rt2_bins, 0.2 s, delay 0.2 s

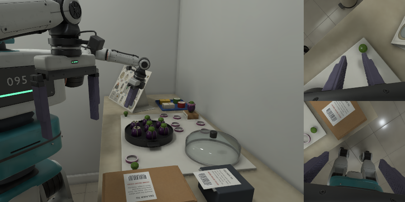R 302 41 258, 0 0 -100, 0 -100 0, 128. L 9 641 101, -33 -13 -93, -17 98 -7, 39. Base. Camera 707 -259 455, -49 82 -28, 85 52 2

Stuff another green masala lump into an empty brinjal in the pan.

0 128 128 128 128 128 128 0 117 133 126 130 131 137 178 128 128 128
